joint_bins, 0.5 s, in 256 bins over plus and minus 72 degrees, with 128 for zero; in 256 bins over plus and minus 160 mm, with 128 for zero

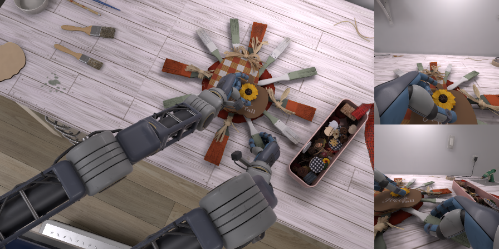R joints 42 68 2 101 -38 -49 60, 723 -412 24, 56 43 -71, 67 -73 9, 19, tips 13 23 104, 18 55 106, 3 54 105, -10 49 102. L joints -42 81 -12 54 27 -12 53, 846 -340 58, 25 -71 -66, -94 -33 0, 45, tips 13 0 105, 13 -79 105, 5 -37 62, -9 -34 55. Torso joints 564. Camera 384 -303 1093, 29 9 -95, 30 -95 0

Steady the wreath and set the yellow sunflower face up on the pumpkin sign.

128 128 128 128 128 128 128 15 128 128 128 128 128 128 128 128 128 128 128 128 137 103 140 164 107 115 134 144 128 128 128 128 128 128 128 128 128 128 128 128 128
